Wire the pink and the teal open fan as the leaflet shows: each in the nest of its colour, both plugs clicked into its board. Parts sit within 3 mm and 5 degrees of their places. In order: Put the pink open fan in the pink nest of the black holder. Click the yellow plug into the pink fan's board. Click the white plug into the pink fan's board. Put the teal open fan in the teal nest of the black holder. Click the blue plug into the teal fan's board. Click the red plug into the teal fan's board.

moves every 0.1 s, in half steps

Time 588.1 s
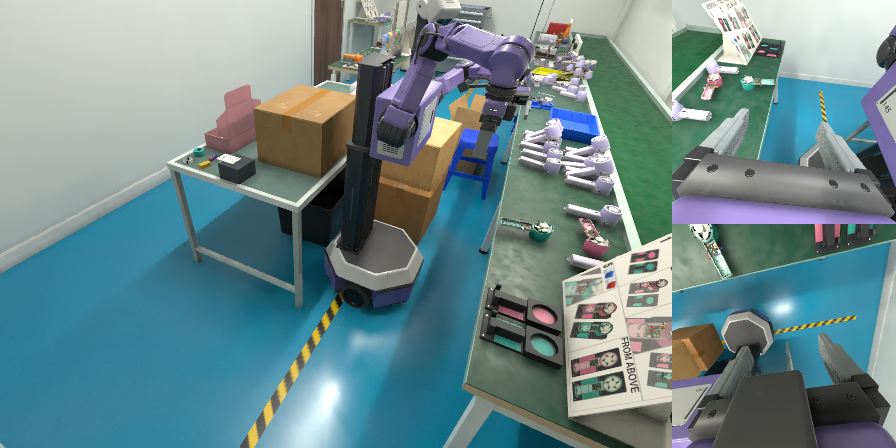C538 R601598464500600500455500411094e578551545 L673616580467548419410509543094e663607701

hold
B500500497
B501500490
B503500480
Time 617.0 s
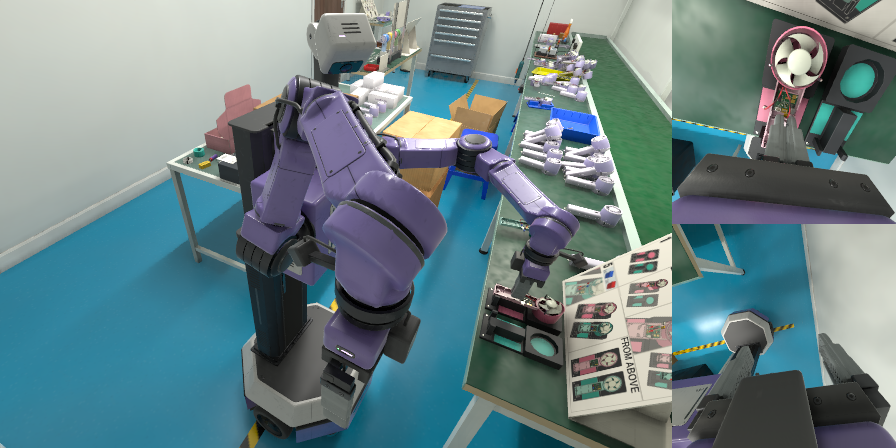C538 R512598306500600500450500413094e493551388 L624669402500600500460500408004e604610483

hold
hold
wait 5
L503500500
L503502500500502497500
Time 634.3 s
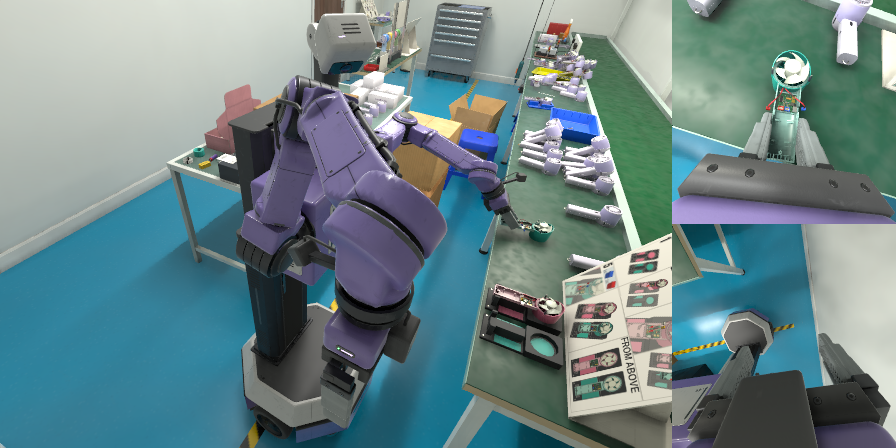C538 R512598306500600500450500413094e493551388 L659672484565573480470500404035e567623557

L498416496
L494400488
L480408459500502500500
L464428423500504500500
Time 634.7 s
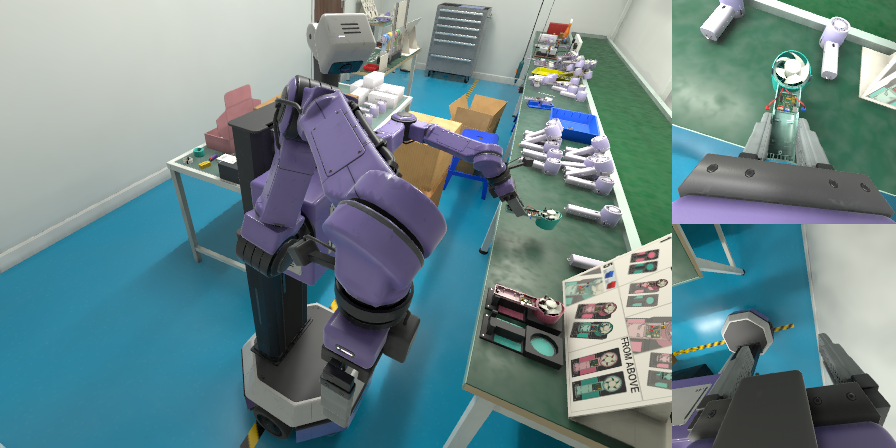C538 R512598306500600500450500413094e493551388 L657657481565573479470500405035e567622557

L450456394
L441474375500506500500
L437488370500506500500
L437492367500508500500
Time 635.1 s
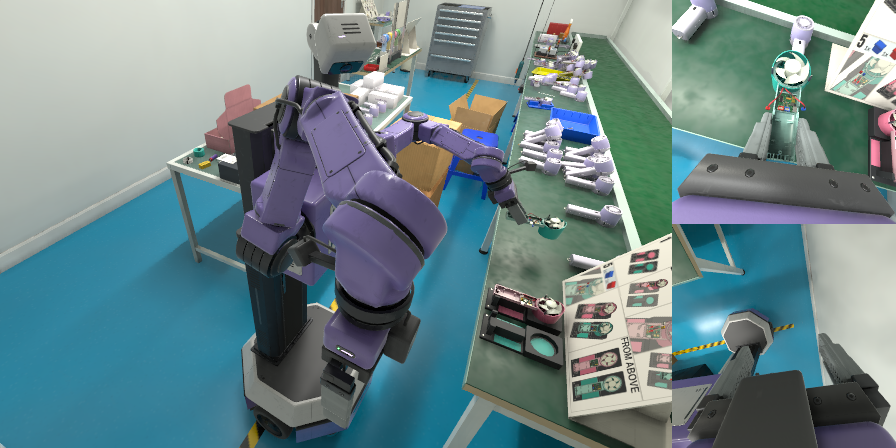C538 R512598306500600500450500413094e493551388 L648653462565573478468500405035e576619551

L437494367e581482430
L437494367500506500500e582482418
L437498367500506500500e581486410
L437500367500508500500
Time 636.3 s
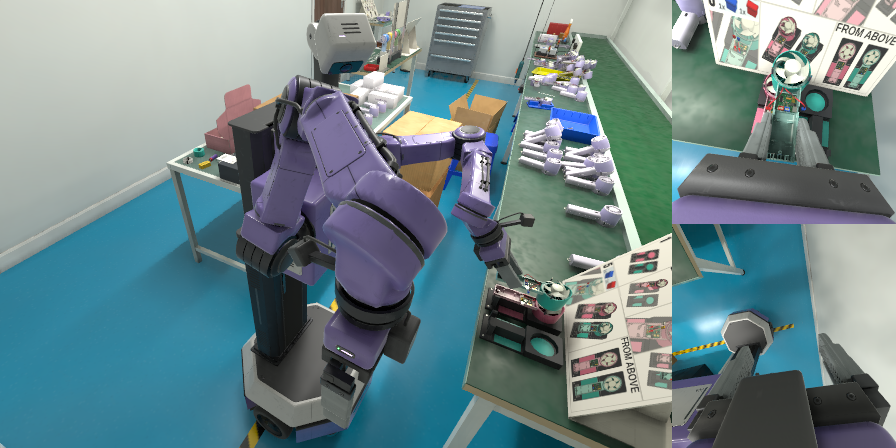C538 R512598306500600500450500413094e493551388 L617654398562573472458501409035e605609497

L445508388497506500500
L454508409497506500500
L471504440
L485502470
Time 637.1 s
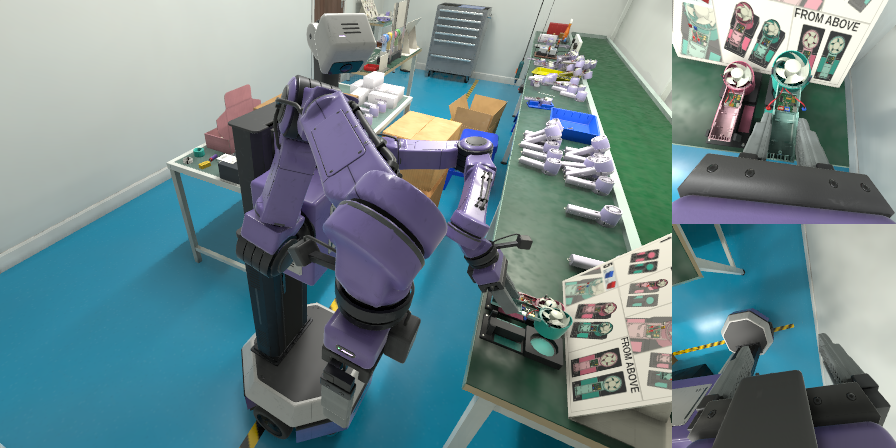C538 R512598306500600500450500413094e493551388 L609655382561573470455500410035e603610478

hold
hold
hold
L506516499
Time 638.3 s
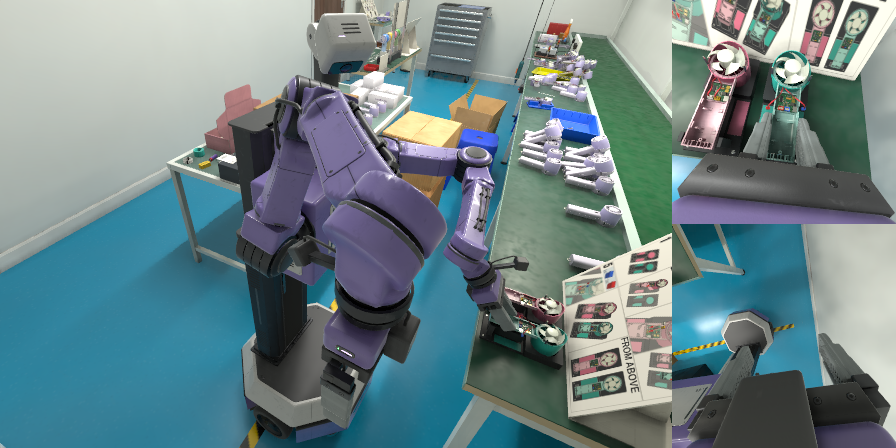C538 R512598306500600500450500413094e493551388 L612670381561573470456500410035e604617477

L500518500
hold
hold
hold
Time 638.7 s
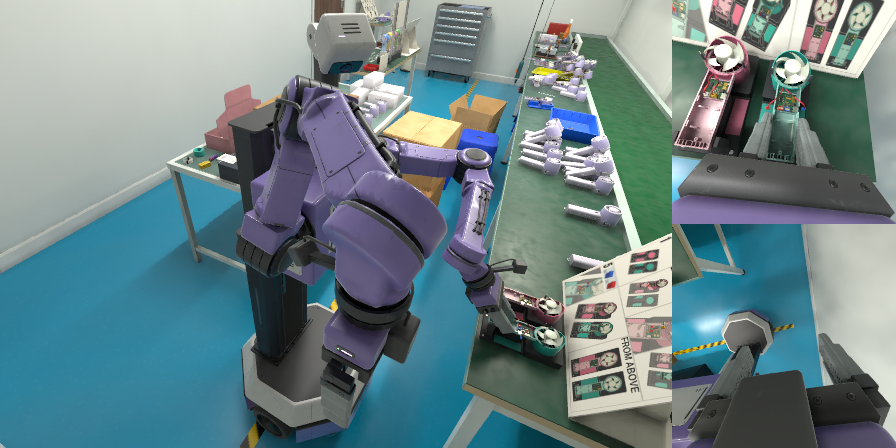C538 R512598306500600500450500413094e493551388 L612671381561573470456500410035e604618477

L500500500500500500514
L500500500500500500513
hold
hold
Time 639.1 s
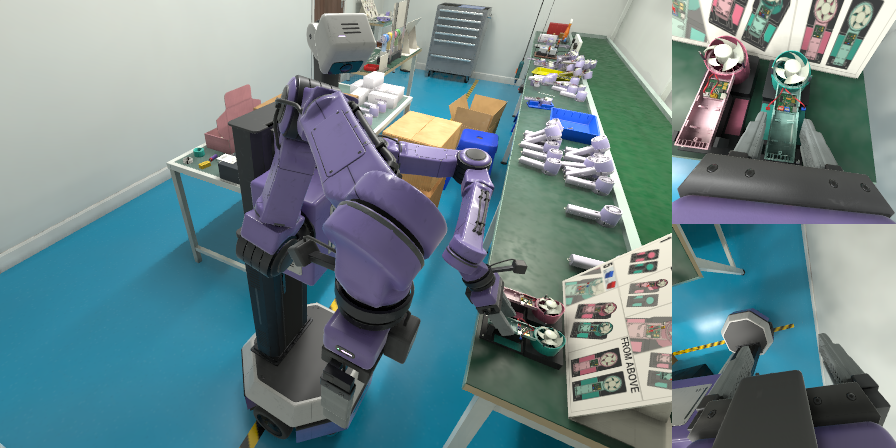C538 R512598306500600500450500413094e493551388 L612671381561573470456500410048e604618477

L499496502
L491480506
L484462508499496502495
L482456502495476514500
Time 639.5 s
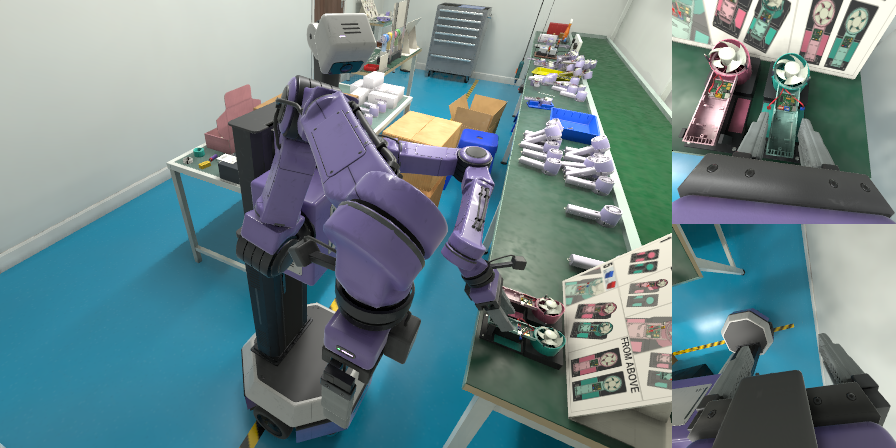C538 R512598306500600500450500413094e493551388 L611668382561573470457499410043e604617477

L487466491489454529494
L494482481486432541500
L500496476484424547494
L504502473484420550500
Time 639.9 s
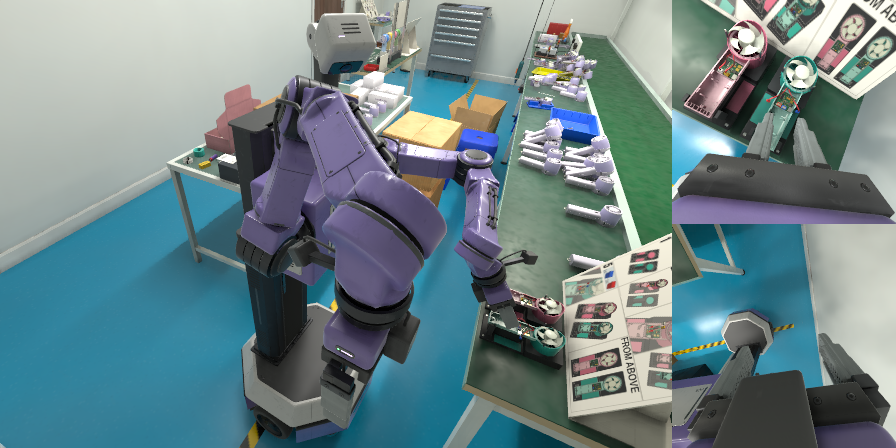C538 R512599306500600500450500413094e493551388 L610665379552584485493487401031e602616470

L505502472483418552494
L508502471481418551500
L508502471483418549494
L510502473483420549500
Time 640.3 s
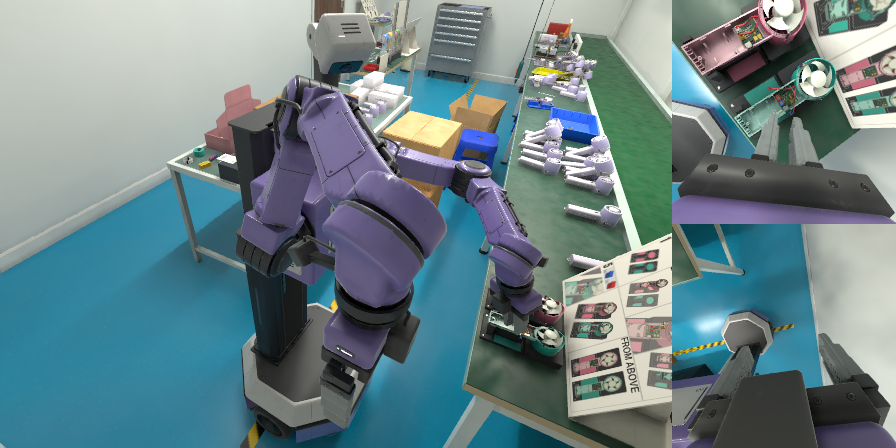C538 R512598306500600500450500413094e493551388 L611665374530595496542483411019e598619461

L511502474483420549495
L513502475483420549500
L513506475482422546497
L512514479486434541500
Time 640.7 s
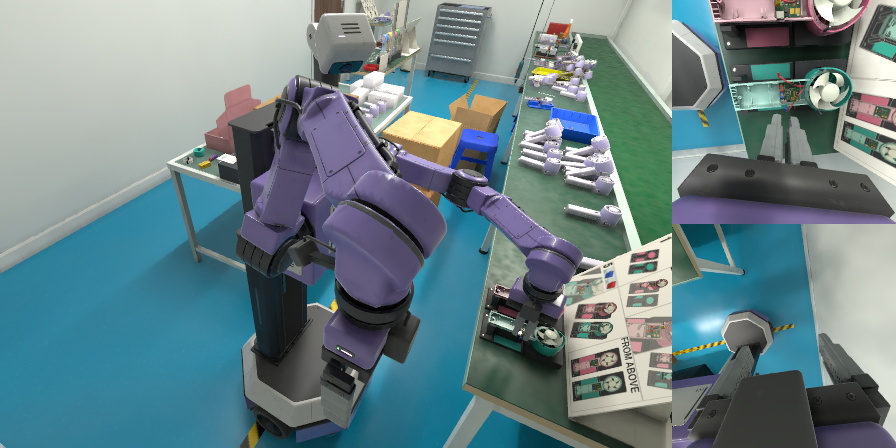C538 R512598306500600500450500413094e493551388 L613666370505600495580493440011e595623455

L509522484488450531500
L506520492492470519500
L503516495
hold
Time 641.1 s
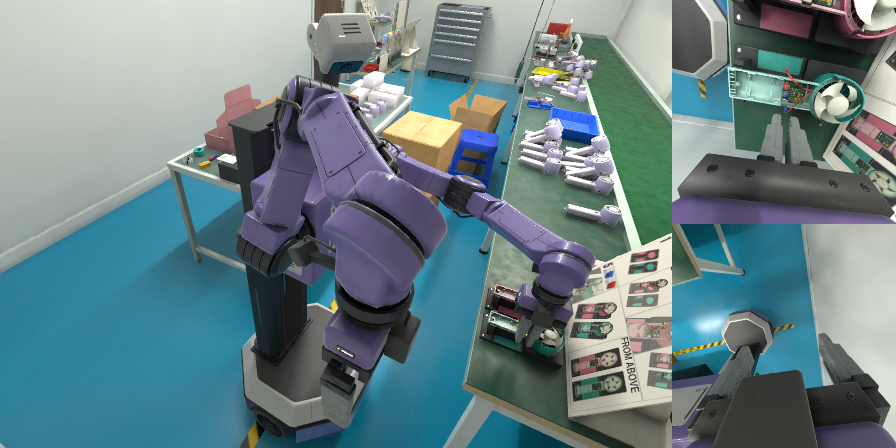C538 R512598306500600500450500413094e493551388 L614669368495599491590500456011e594627453

hold
L500500500
hold
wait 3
L500506503497500500500
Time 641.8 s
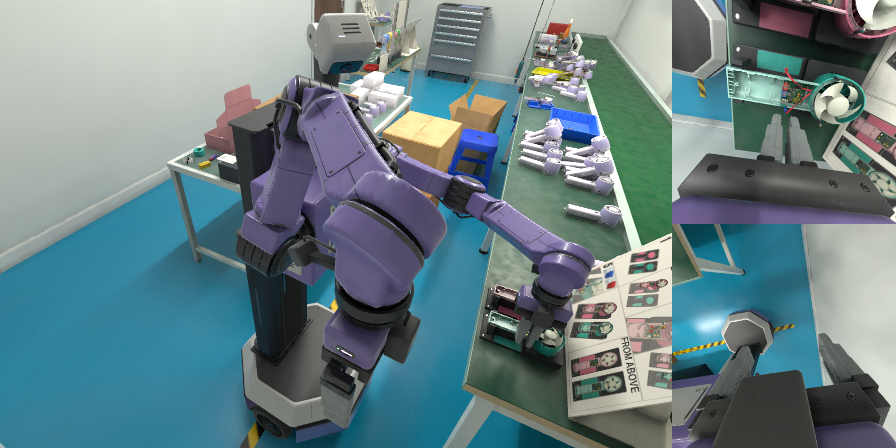C538 R512598306500600500450500413094e493551388 L614669368495599490590500456011e594627454

L499512504493498503500
L501514506
L500512503
hold
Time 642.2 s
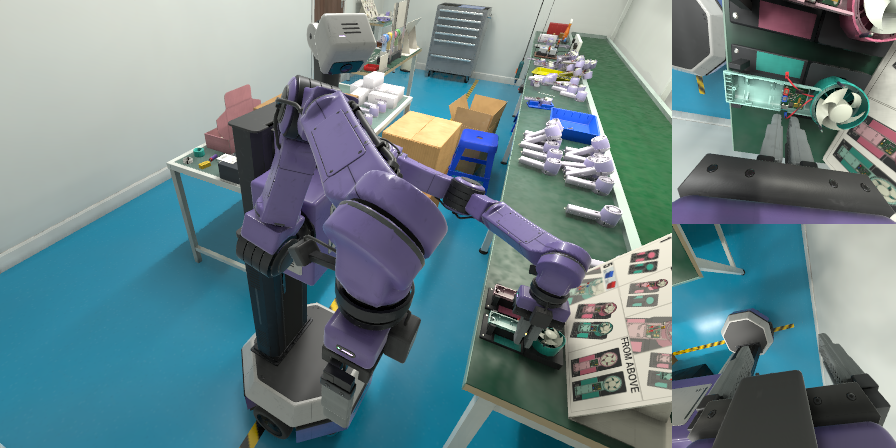C538 R512598306500600500450500413094e493551388 L614671369494599487590500456011e595629456

hold
hold
L499500502500500500489
hold
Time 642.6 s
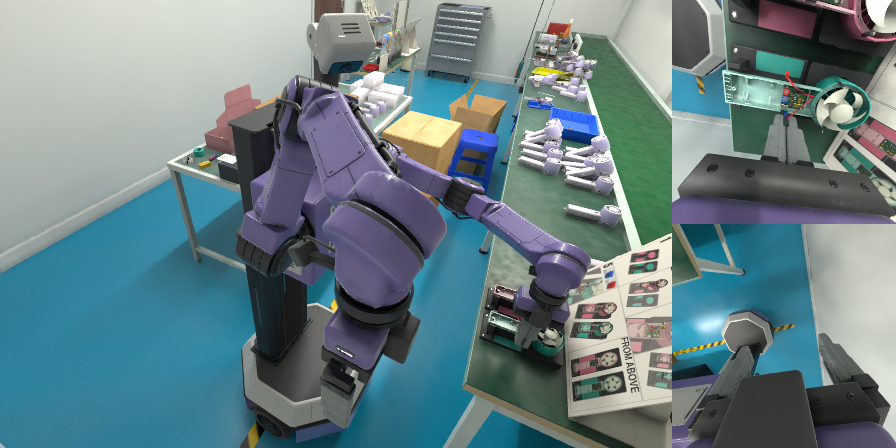C538 R512598306500600500450500413094e493551388 L614671369494599487590500456002e595630456

hold
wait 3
L500492500
L502486501
L502484501
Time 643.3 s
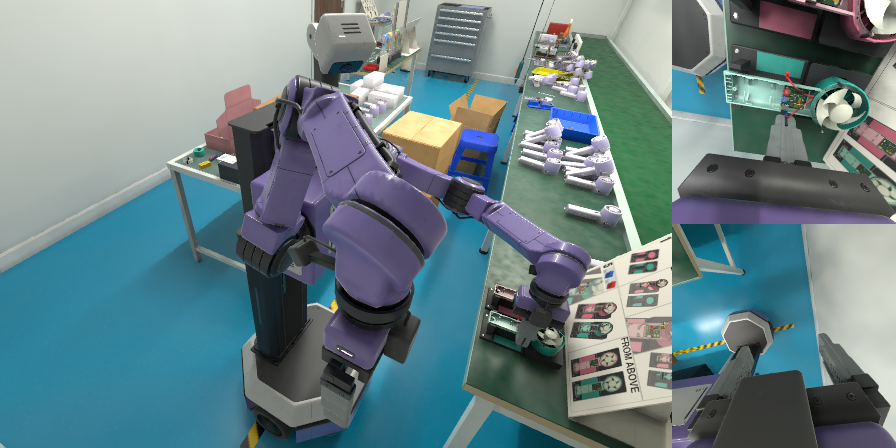C538 R512598306500600500450500413094e493551388 L614670369494599487590500457002e595629456

L501486506
L503492517
L504496530e514512529
L504500530
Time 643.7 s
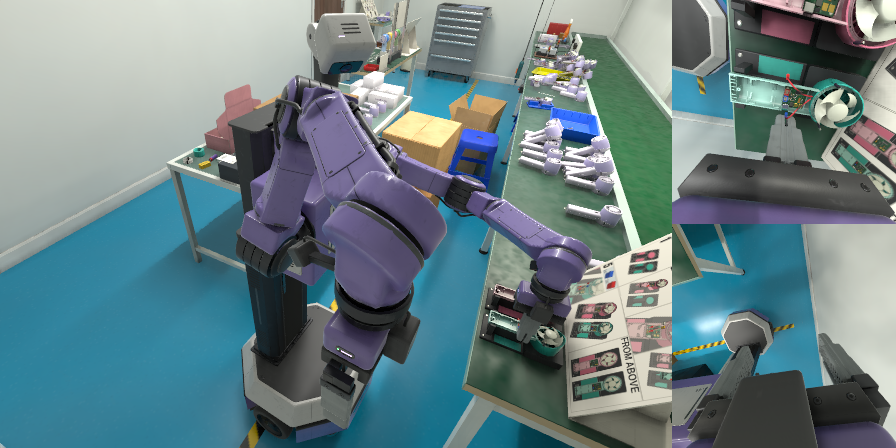C538 R512598306500600500450500413094e493551388 L614669371495599487590499456002e596629458

L504500522
L502500511
hold
hold
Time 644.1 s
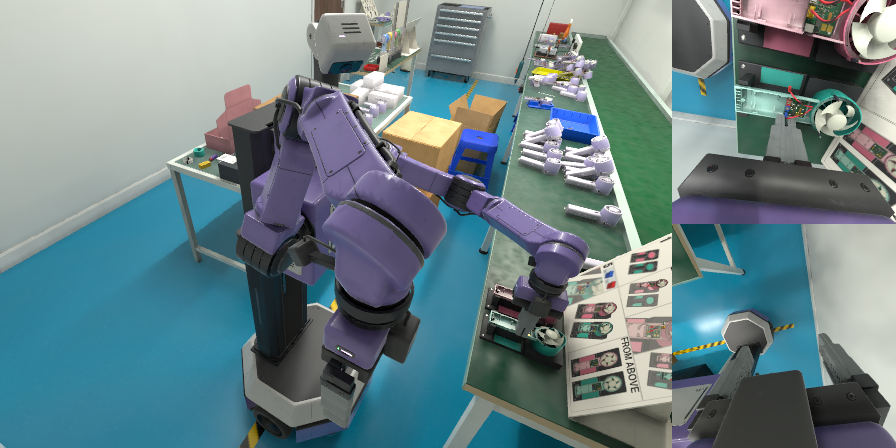C538 R512598306500600500450500413094e493551388 L615669374494599487590500457002e597630461

hold
hold
hold
hold
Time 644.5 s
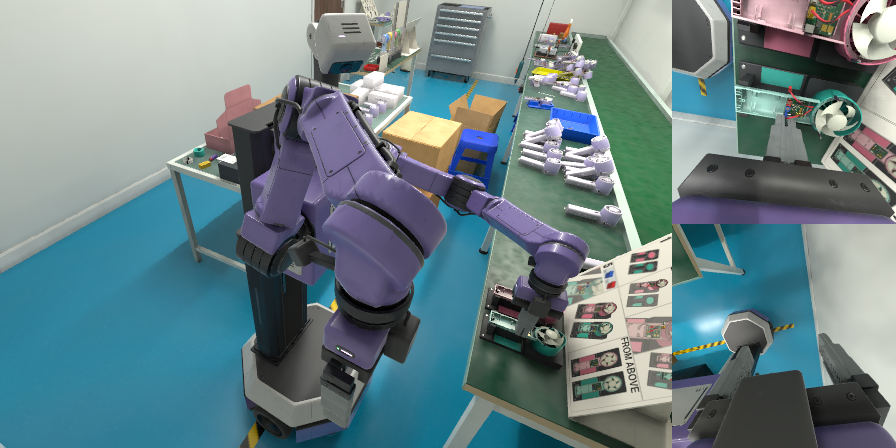C538 R512598306500600500450500413094e493551388 L615669374494599487590500457002e597630461

L504498505497502500500
L506498509495502504500
L507498510
L505502506
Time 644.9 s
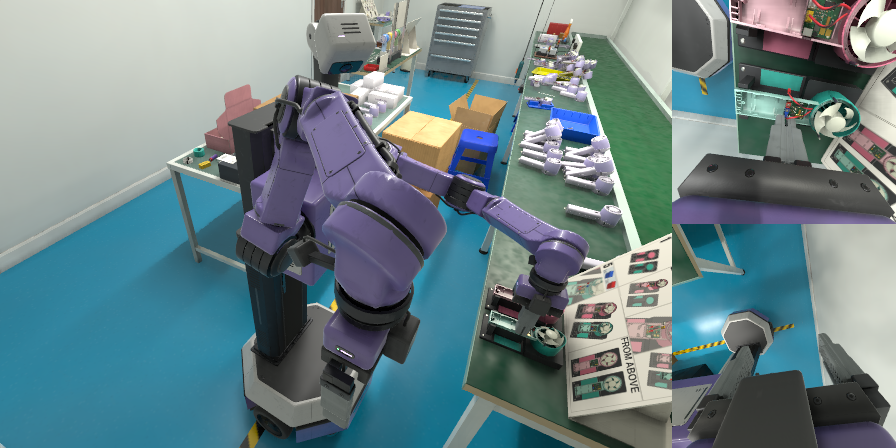C538 R512598306500600500450500413094e493551388 L615669375493599486590500456002e598631462

L503504502
L500506500
L500506500
L500506500
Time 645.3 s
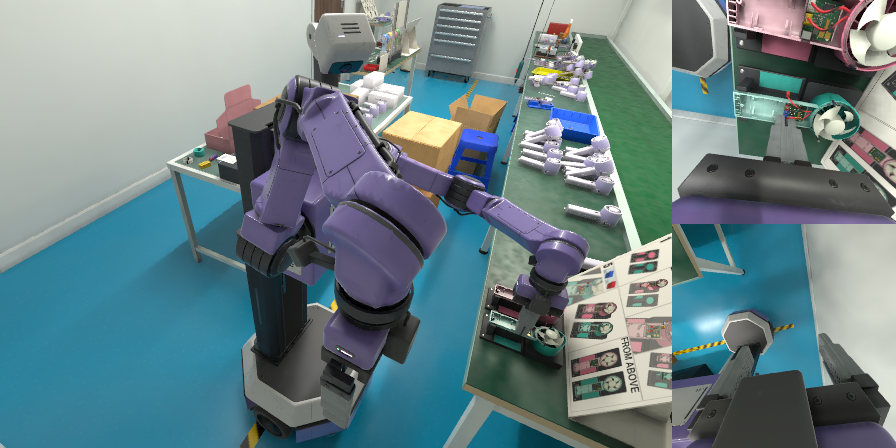C538 R511598306500600500450500413094e493551388 L616669375492599485590500456002e598632463

L500508500
L500508500
hold
L500508500
hold
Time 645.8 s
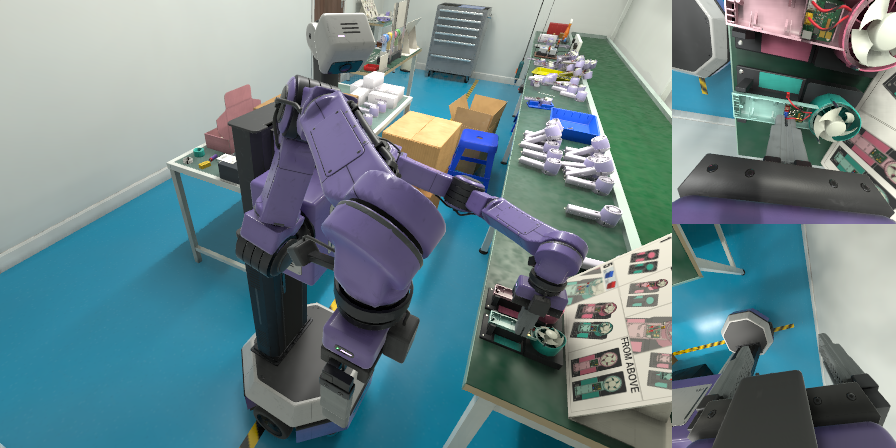C538 R511598306500600500450500413094e493551388 L616670375493599485590500456002e598632463

hold
L500500500
L500494500
L500490500
L500488500
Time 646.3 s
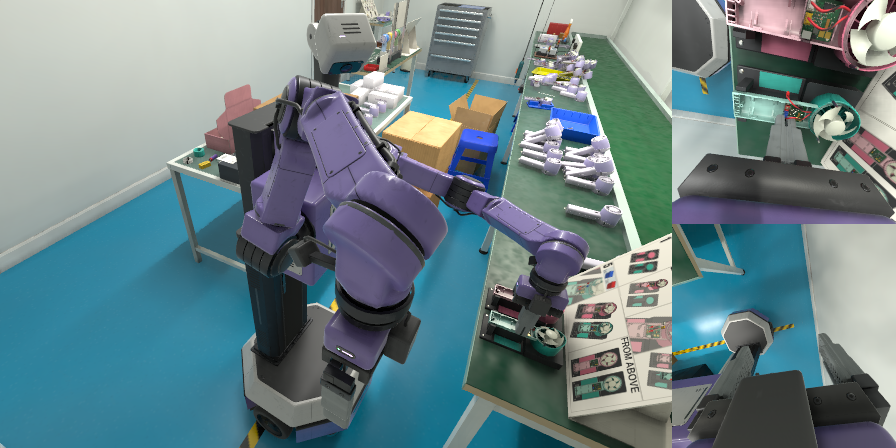C538 R512599306500600500450500413094e493551388 L616669375492599485590500456002e598632463

L498490499
L496494495
L497496493
hold
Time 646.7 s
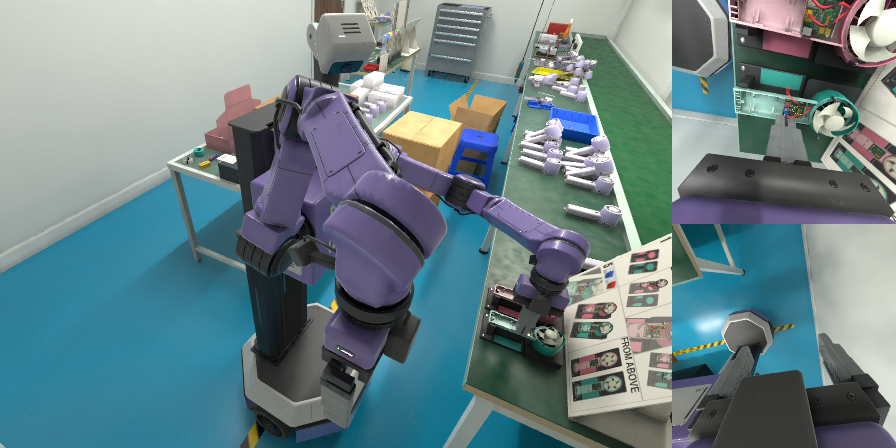C538 R512598306500600500450500413094e493551388 L615668374492599485590500456002e598631462

L500498497
hold
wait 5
L501500506489500505500
L501500508481500509500
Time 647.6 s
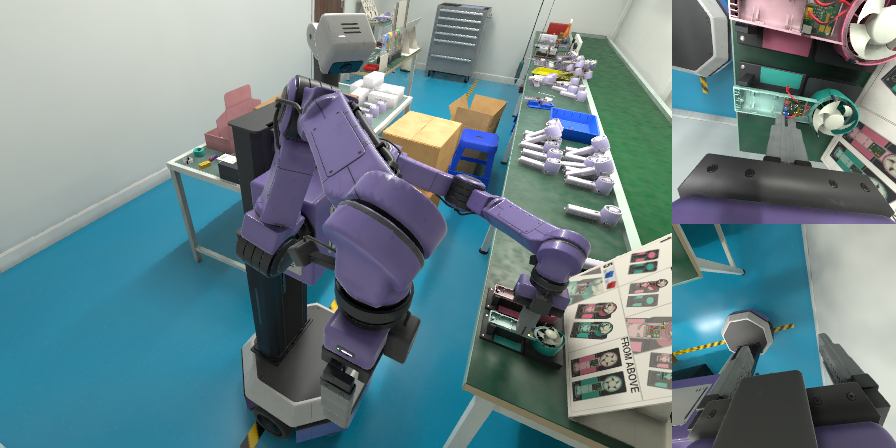C538 R512598306500600500450500413094e493551388 L615668374492598484590500456002e598631462

hold
L501502506489500505500
L499504502496500502500
L499506502
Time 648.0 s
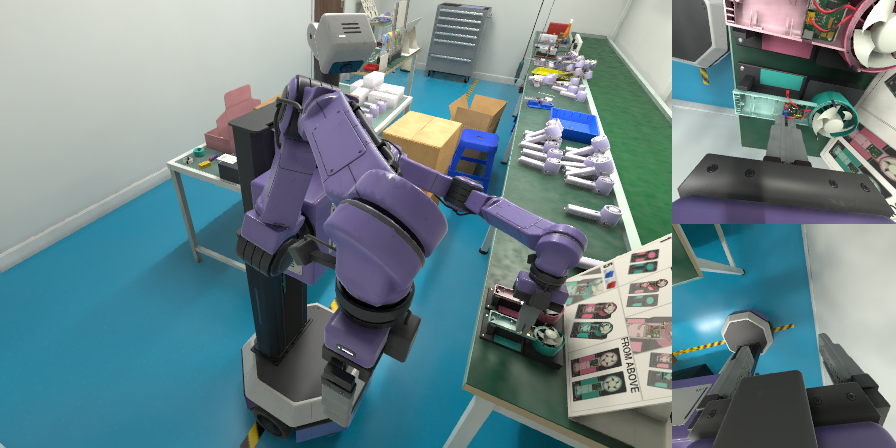C538 R512598306500600500450500413094e493551388 L615668375489597477590500456002e599635466

L500508500
L502508501
L500508500
L500508500
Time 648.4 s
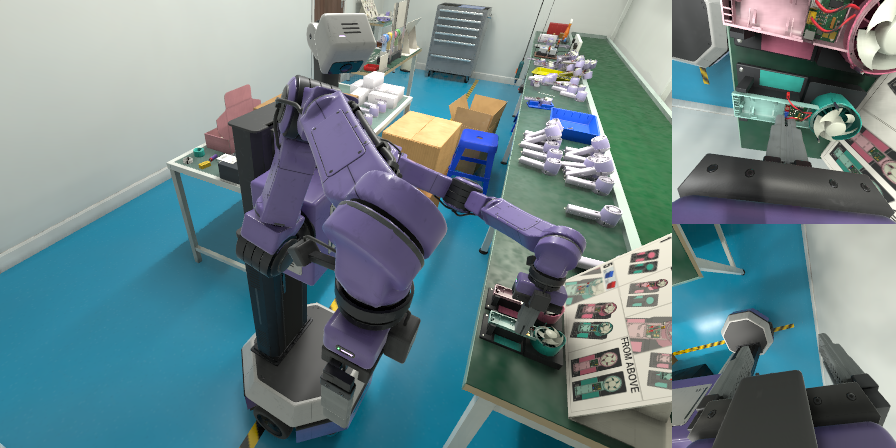C538 R512598306500600500450500413094e493551388 L615670375488597477590500456002e599636467

hold
L500508500
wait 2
L500500500
L500494500
L500490500
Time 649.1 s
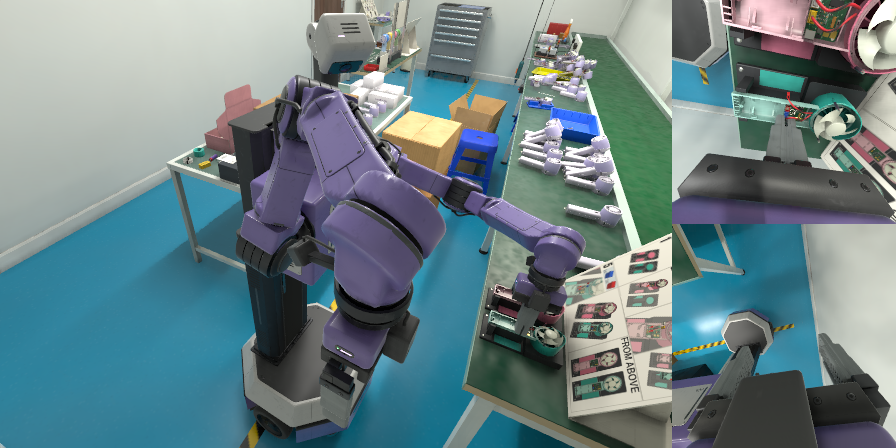C538 R511598306500600500450500413094e493551388 L615670375489597477590500456002e599635467

L500488500
L498490499
L496494495
L497496493
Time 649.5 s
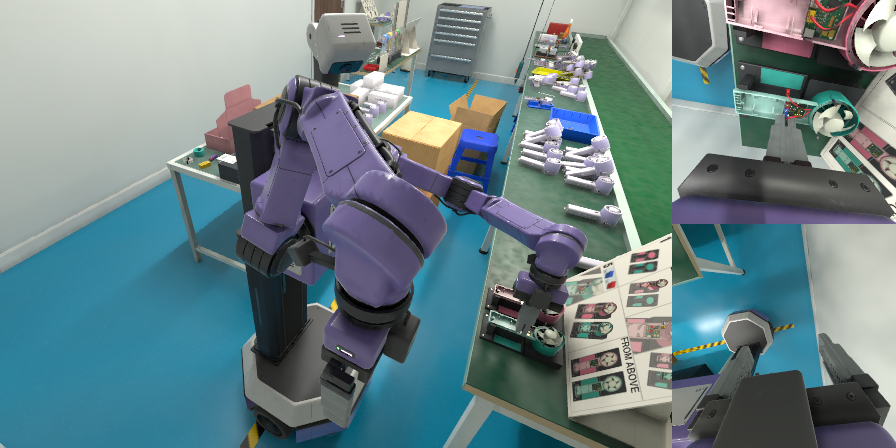C538 R512598306500600500450500413094e493551388 L615668375488597477590500456002e599635466

L497498493
hold
hold
hold
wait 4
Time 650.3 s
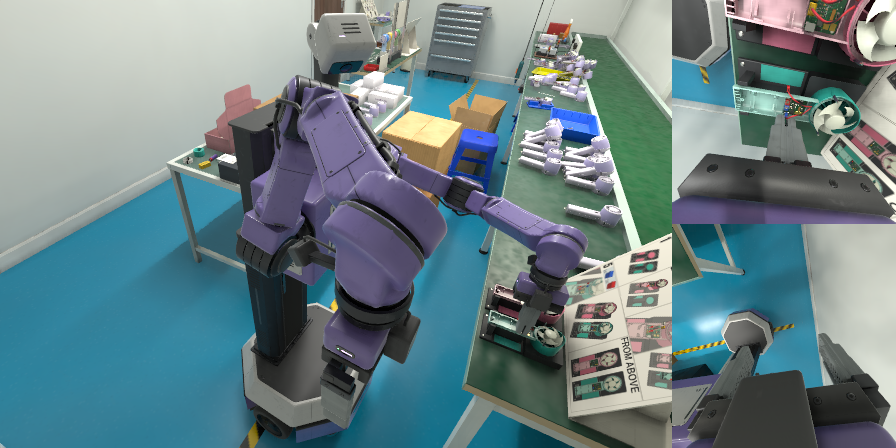C538 R512598306500600500450500413094e493551388 L615668374488597477590500456002e599634465

L501504506512500494500
L503506510524500487500
L503506510524500487500
hold
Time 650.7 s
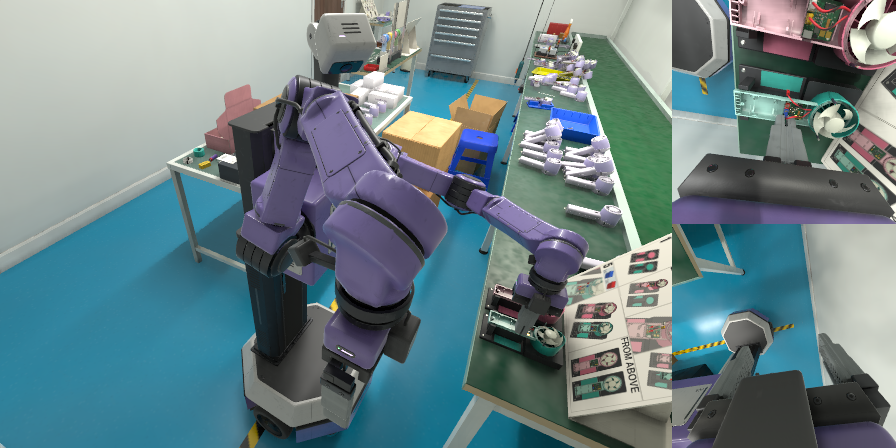C538 R512598306500600500450500413094e493551388 L615669375494599487590500456002e598631463

L500504503
L500506503
L500508503
L500508500
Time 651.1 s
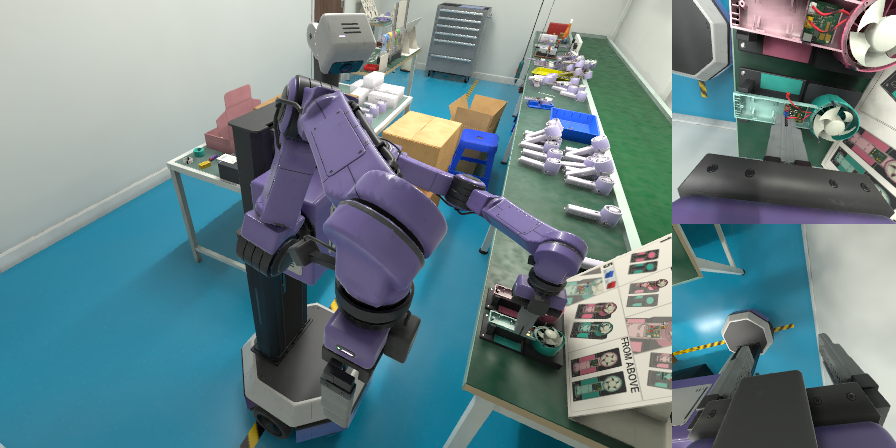C538 R512598306500600500450500413094e493551388 L615670376494599488590500456002e598631462

L500508500
L500508500
L502508501
hold
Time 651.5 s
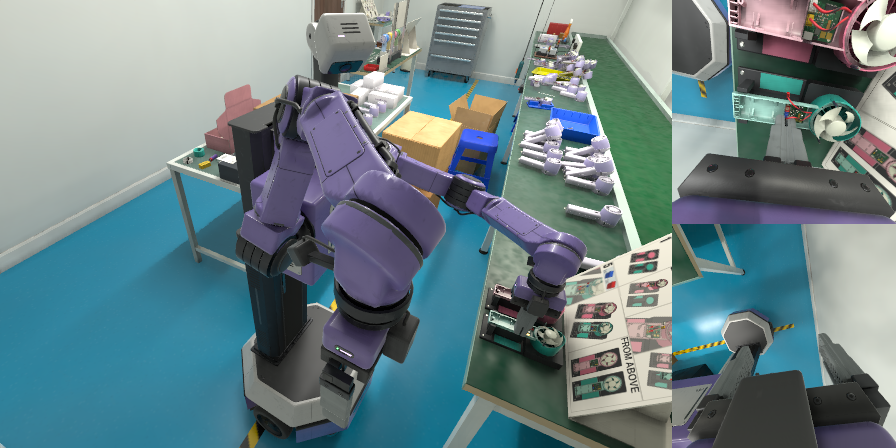C538 R511598306500600500450500413094e493551388 L615670375495599487590499456002e598631462

L502510501
hold
hold
L502502501
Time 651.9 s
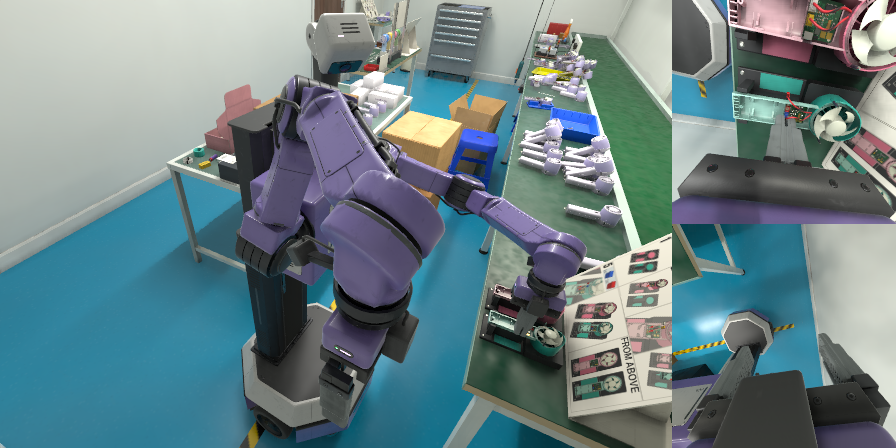C538 R511598306500600500450500413094e493551388 L615670375495599487590499456002e598631462

L500494503
L500490503
L500488500
L498488499
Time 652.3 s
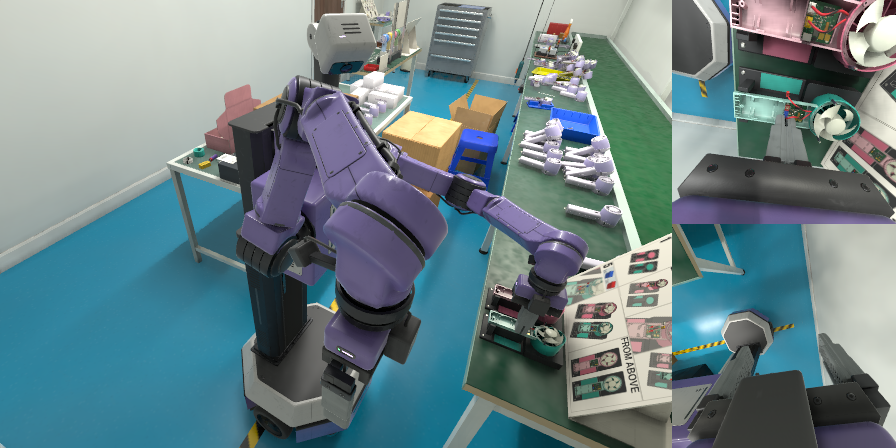C538 R512598306500600500450500413094e493551388 L615669376494599488590500456002e598630462

L496492492
hold
L497498493
hold
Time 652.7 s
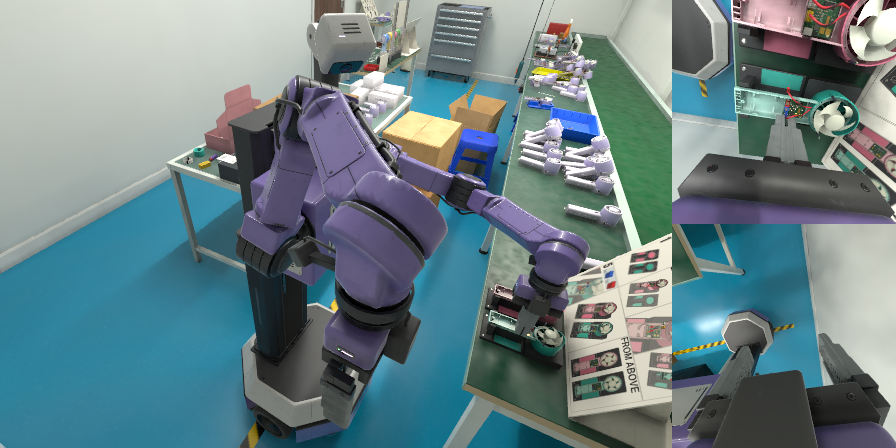C538 R512598306500600500450500413094e493551388 L615668374494599488590500456002e598630461

hold
hold
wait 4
L500500503491500506500
L501500506481500509500
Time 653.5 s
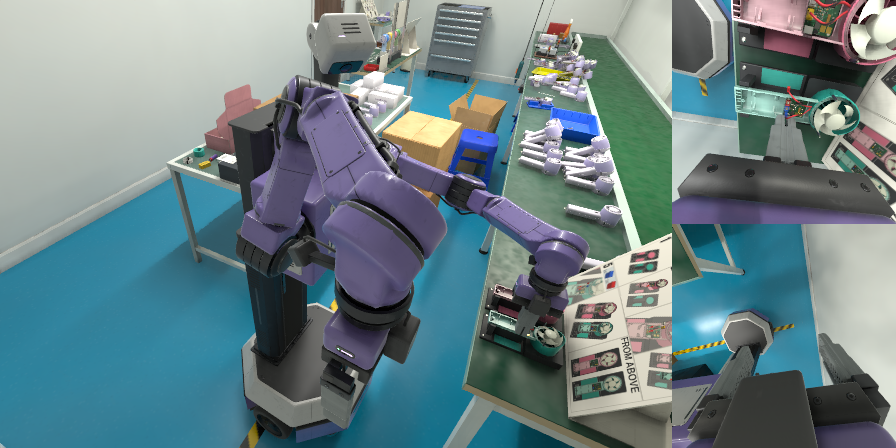C538 R511598306500600500450500413094e493551388 L615668374493599486590500456002e598630461

L503500507481500509500
L501502506
L502504501
L500506500
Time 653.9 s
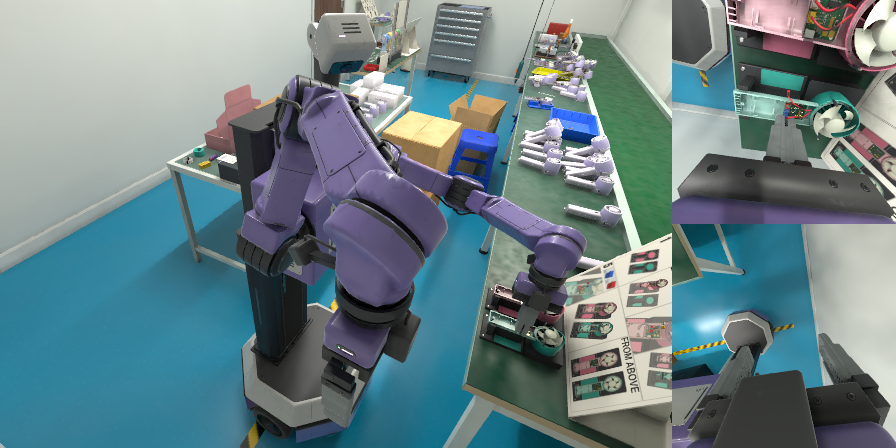C538 R512598306500600500450500413094e493551388 L615669375490597479590500456002e599634466

L500508500
L500508500
L500508500
L500508500
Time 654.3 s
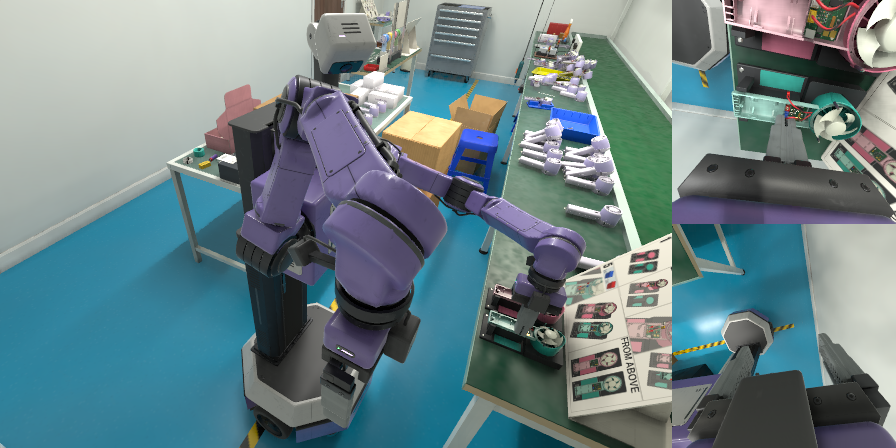C538 R512598306500600500450500413094e493551388 L615670375490597479590500456002e599634466

L500508500
L500508500
L500510500
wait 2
L500506500
L500502500500500503514
L500502500500500503506
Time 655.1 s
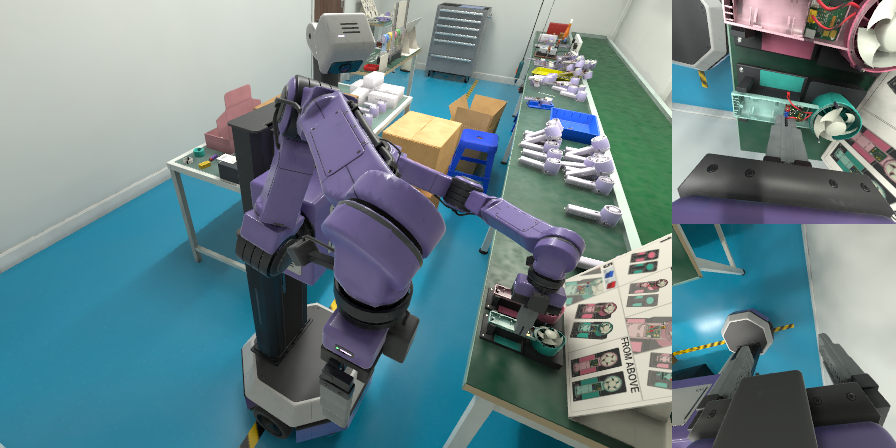C538 R511598306500600500450500413094e493551388 L615670375490597479590499456011e599634466

hold
L502496501
hold
L503496502
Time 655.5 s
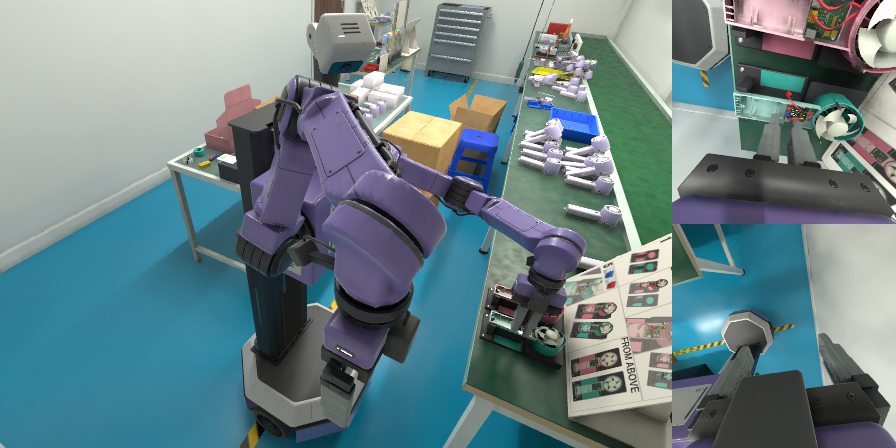C538 R511598306500600500450500413094e493551388 L615670375489597479590500456008e599634466

L502498501
L502498501500500500494
hold
hold
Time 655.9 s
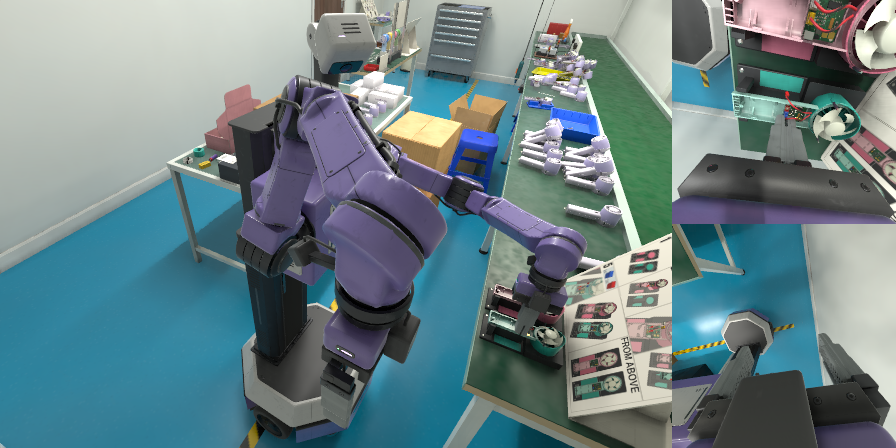C538 R512598306500600500450500413094e493551388 L615669375489597479590500456002e599634466

hold
hold
hold
hold
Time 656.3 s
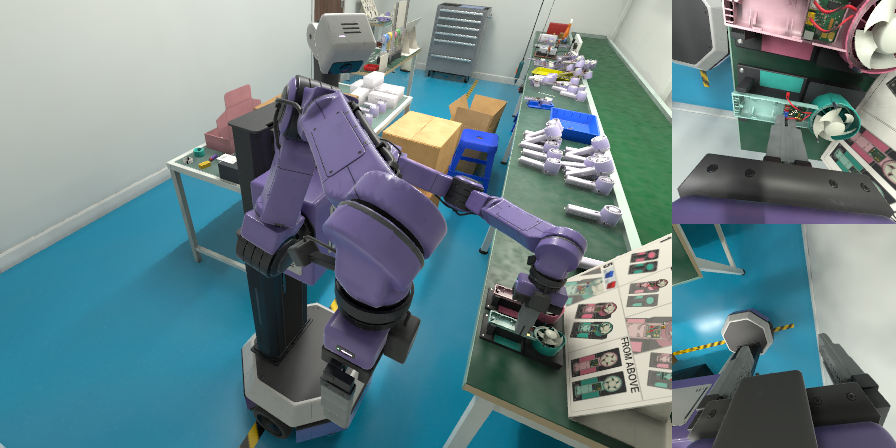C538 R512598306500600500450500413094e493551388 L615669375489597479590500456002e599634466

hold
hold
hold
hold
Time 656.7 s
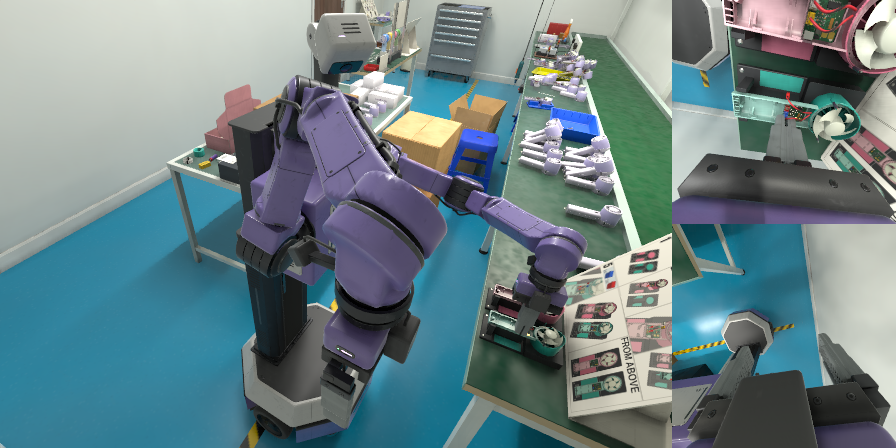C538 R512598306500600500450500413094e493551388 L615669375489597479590500456002e599634466

hold
hold
hold
hold
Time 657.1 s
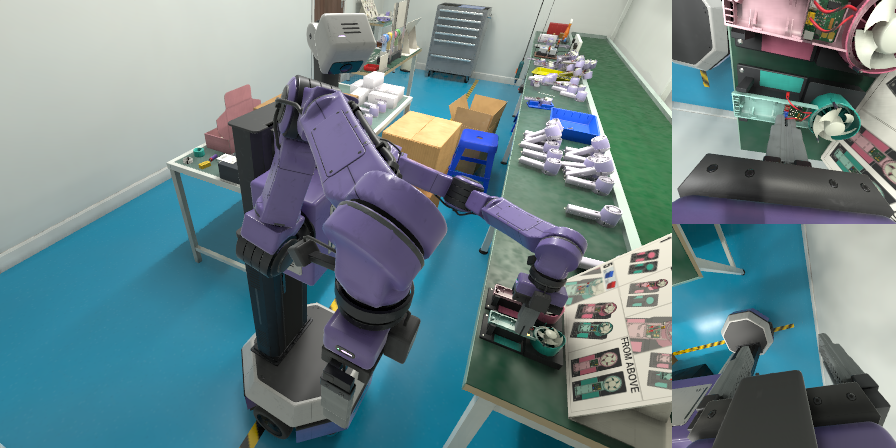C538 R512598306500600500450500413094e493551388 L615669375489597479590500456002e599634466

hold
hold
hold
hold
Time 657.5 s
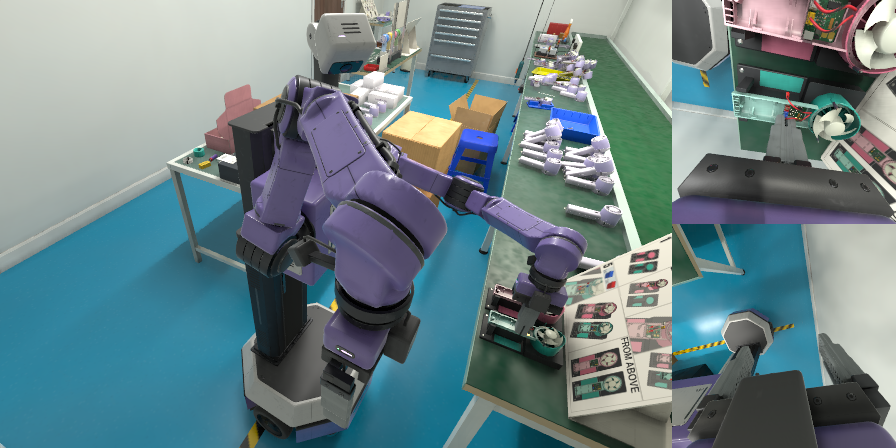C538 R512598306500600500450500413094e493551388 L615669375489597479590500456002e599634466

L499498502494500501500
L499498502489500505500
L499496502483500507500
L499496502480500511500
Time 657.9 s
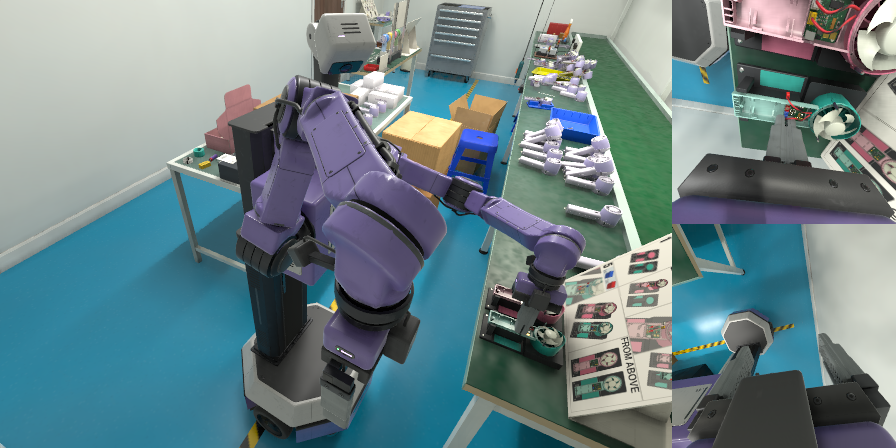C538 R512598306500600500450500413094e493551388 L615669376488596475590500456002e599636468

L499496502478500511500
L502496501478500511500
L502498501479500509500
L502498501481500509500
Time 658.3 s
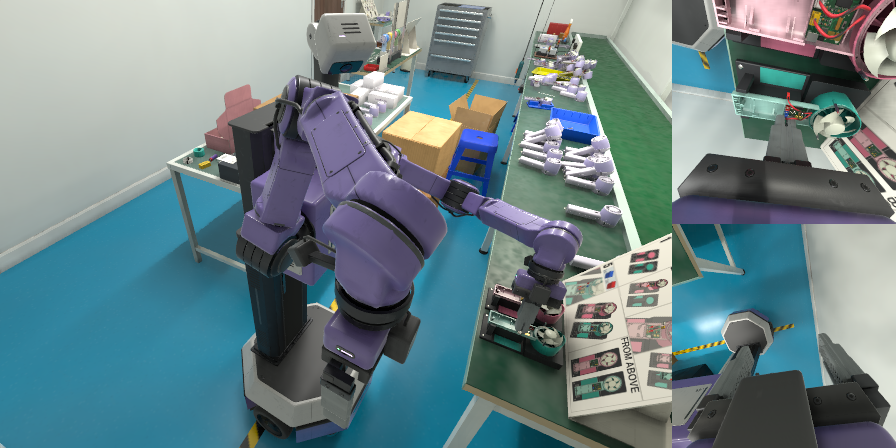C538 R512598306500600500450500413094e493551388 L615669376482591463590500456002e599641472

hold
hold
hold
hold
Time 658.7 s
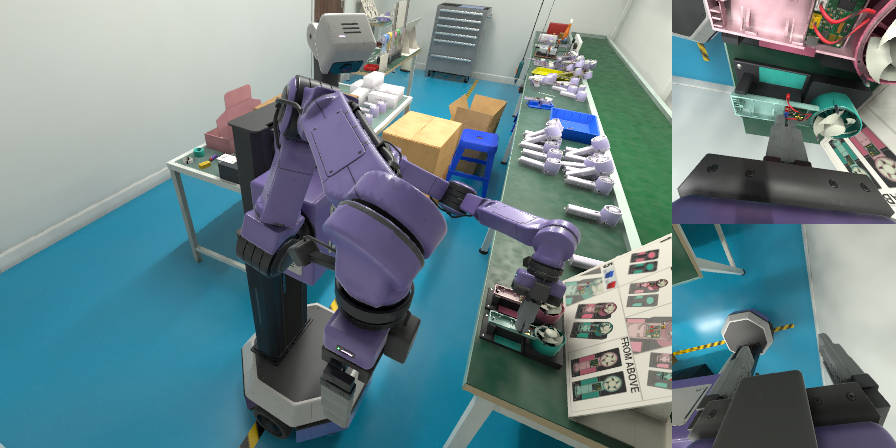C538 R512598306500600500450500413094e493551388 L615669376480589459590500456002e599643474

hold
hold
L499504502
hold
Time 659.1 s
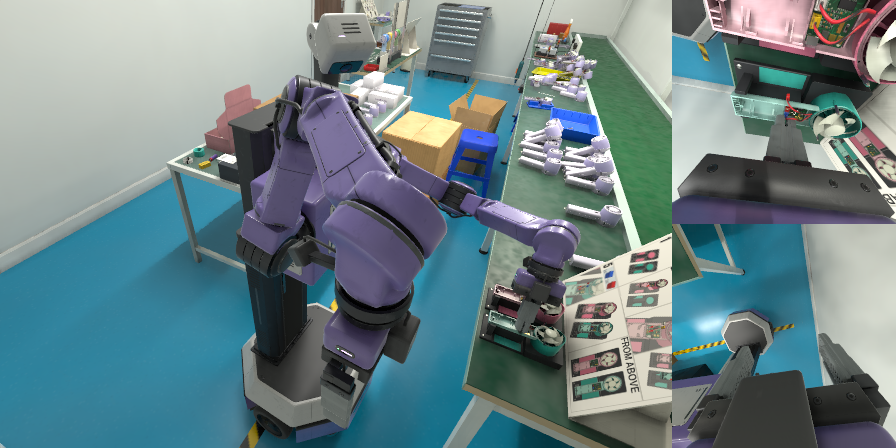C538 R512598306500600500450500413094e493551388 L615669376480589459590500456002e599643474

L499506502
L500506500
hold
L500506500
